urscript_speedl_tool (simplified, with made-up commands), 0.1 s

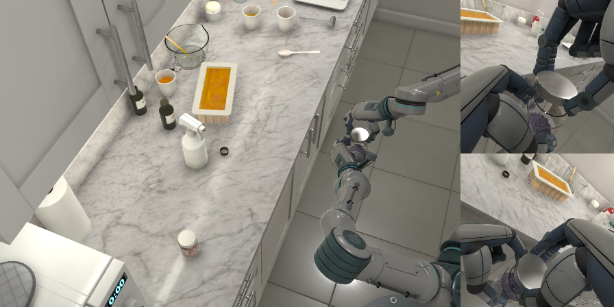R 314 1132 890, 0 100 0, -80 0 60, 46, tips 16 13 123, 23 74 123, 6 74 123, -8 29 64, -17 31 56. L 318 1191 885, 63 50 59, 68 0 -73, 47, tips 14 -14 123, 23 -75 123, 6 -77 123, -8 -29 65, -17 -31 57. Camera 1274, -4 80 59, 100 5 0

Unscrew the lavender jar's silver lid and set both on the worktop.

right: speedl(in_tool([-0.046, 0.185, -0.015, 0.00, 0.00, 0.32]), a=5)
right: rq_move(171)
right: set_thumb([-0.001, -0.020, 0.000])
right: set_index([0.001, 0.010, 0.000])
right: set_middle([0.000, 0.010, 0.000])
right: set_ring([0.000, 0.000, 0.000])
right: set_little([0.000, 0.000, 0.000])
left: speedl(in_tool([-0.032, -0.064, -0.057, 0.22, 0.00, -0.13]), a=5)
left: rq_move(167)
left: set_thumb([0.003, 0.030, 0.020])
left: set_index([0.010, -0.011, 0.010])
left: set_middle([-0.006, -0.010, 0.010])
left: set_ring([0.000, 0.000, 0.000])
left: set_little([0.000, 0.000, 0.000])
